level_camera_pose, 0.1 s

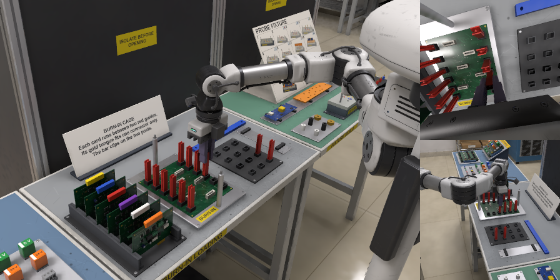R 21 651 976, -1 100 0, 65 1 76, 14. Base. Camera 737, 2 52 85, 100 -5 0
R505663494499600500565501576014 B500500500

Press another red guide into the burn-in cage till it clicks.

R505665494499600500565501576000
